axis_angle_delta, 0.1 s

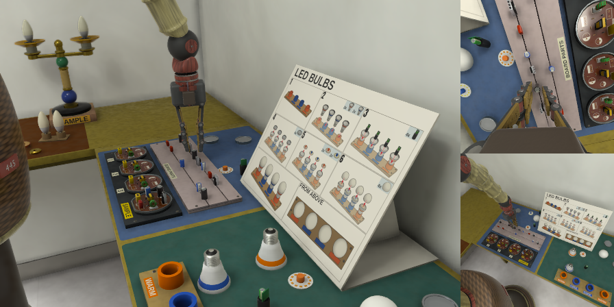R 474 424 839, 0 0 -100, -97 -25 0, 23. Base. Camera 735 -705 1286, -13 91 -39, 99 11 -6

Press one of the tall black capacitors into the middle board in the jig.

position: 0.0 0.0 -1.0
base: 0.0 0.0 0.0
